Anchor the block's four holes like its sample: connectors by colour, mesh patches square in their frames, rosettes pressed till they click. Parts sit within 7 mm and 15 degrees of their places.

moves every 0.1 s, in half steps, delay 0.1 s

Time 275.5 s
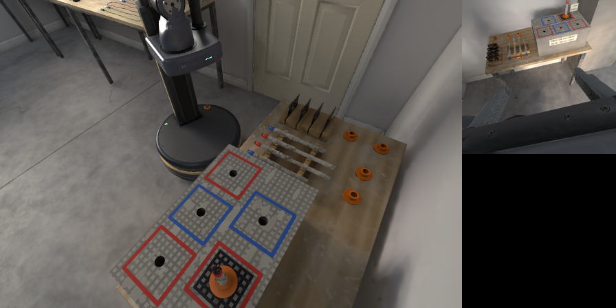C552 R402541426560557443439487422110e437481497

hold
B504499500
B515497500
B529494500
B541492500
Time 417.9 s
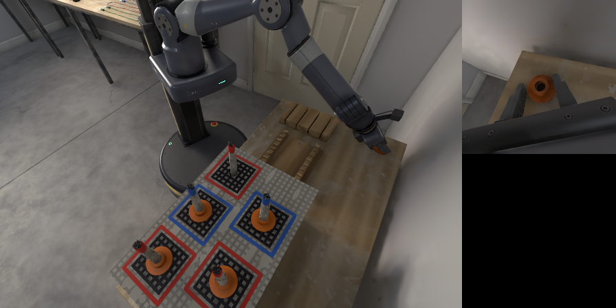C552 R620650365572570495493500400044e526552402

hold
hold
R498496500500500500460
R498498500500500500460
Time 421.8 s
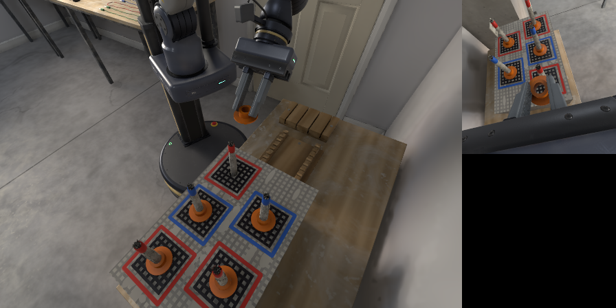C552 R500576332460570440417500556027e476489420

hold
R500500500
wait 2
R498500502
hold
R496500498
R488500482
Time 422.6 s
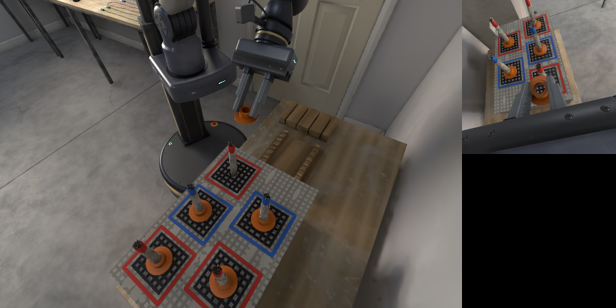C552 R501576332460570440417501556027e477490420

R475502467
R465506455
R465510451500500500500
R473514463
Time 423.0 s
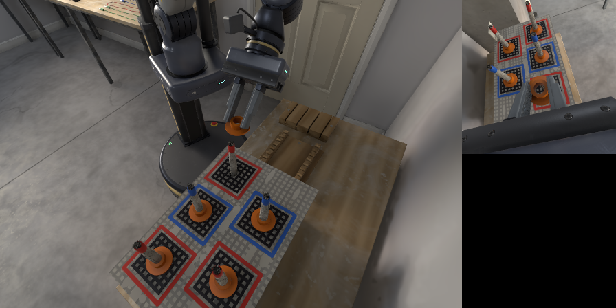C552 R495577324460570440417500556027e476491417

R483516478
R492520492
R496524498
R498530502
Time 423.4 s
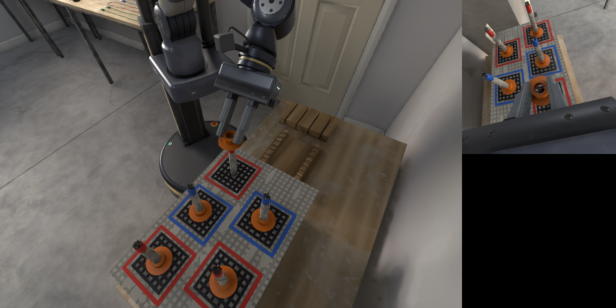C552 R492582320460570440417500556027e476493412

R498536502
R498554500
R498574500
R498584500
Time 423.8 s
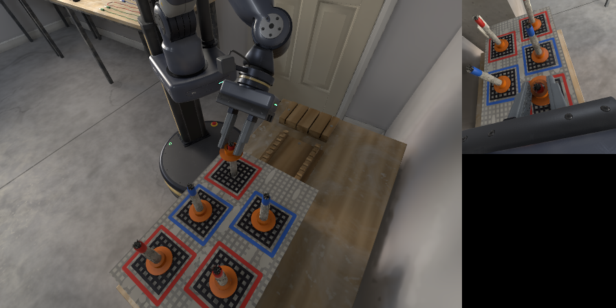C552 R492592320460570440417500556027e479495408

R498578502
R498562502
R498544502
R498528502
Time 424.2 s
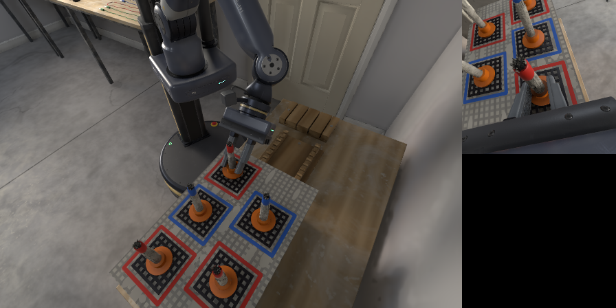C552 R492608320460570440417500556027e484502401

R498518502
R498514502
hold
R496508500
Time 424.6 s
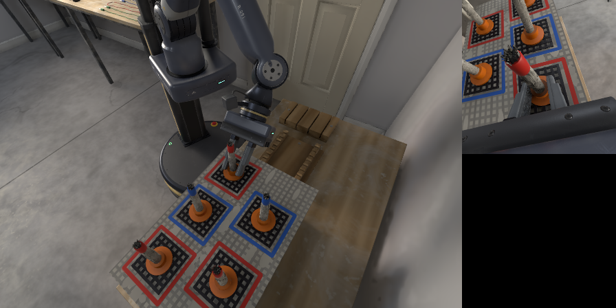C552 R492609320460569439417501556027e485504399

R496504500
R496502500
hold
hold
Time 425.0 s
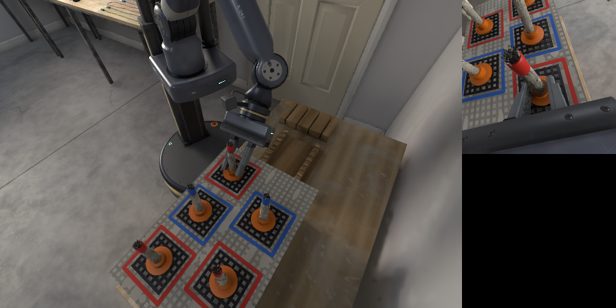C552 R492609320460569440417501556027e485504399

R498500500500500500500
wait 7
R498498500500500500517
hold
hold
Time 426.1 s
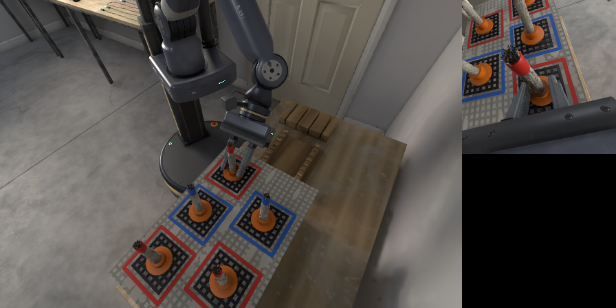C552 R492609319460569440417501556036e485504399

hold
hold
hold
R502492508500500500526
R506478516502500500500
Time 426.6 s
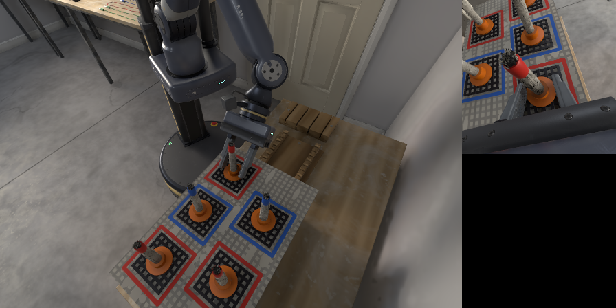C552 R492609319460569440417501556044e485504399

R519444532
R529410545
R536390557500502498500
R536388559500502496500
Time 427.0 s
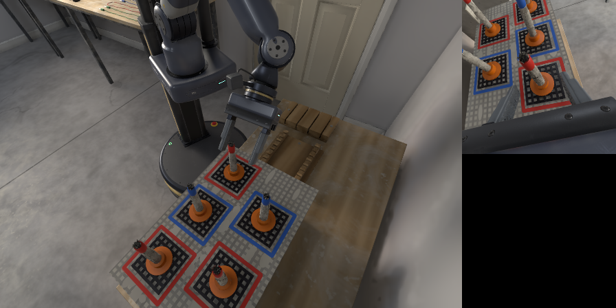C552 R496598326460570440417500556070e483497408

R529404551
R523422541502500502500
R517446528
R510464518500500502500
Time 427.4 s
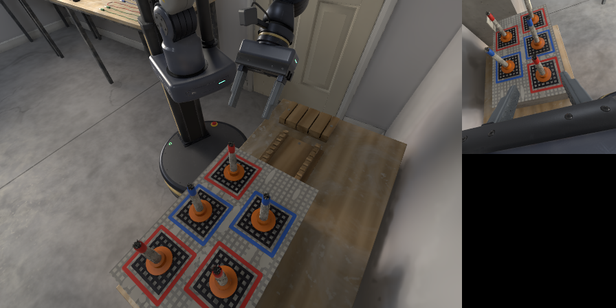C552 R503577337461570441417501556070e477489422

R502484508
R500496502
hold
hold
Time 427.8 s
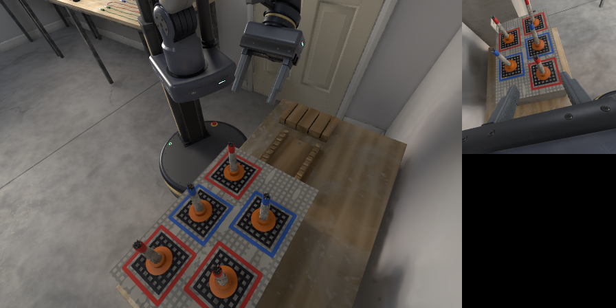C552 R505572339460570441417500556070e476488424

hold
hold
hold
hold
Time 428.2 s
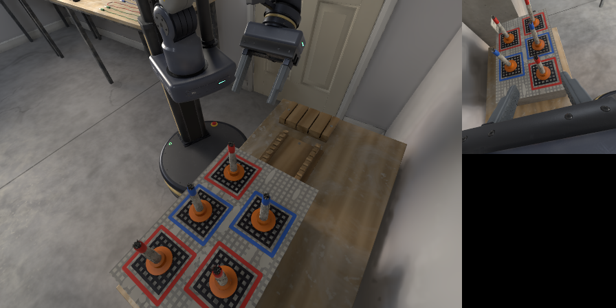C552 R505572339460570441417500556070e476488424

hold
hold
hold
hold
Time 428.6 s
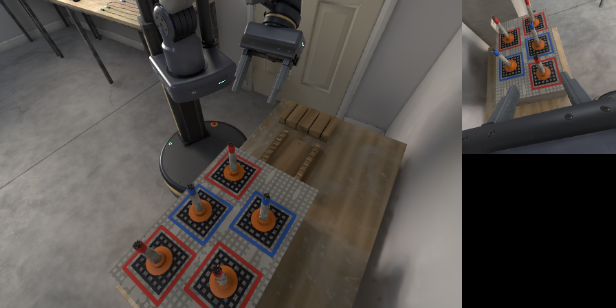C552 R505572339460570441417500556070e476488424

done
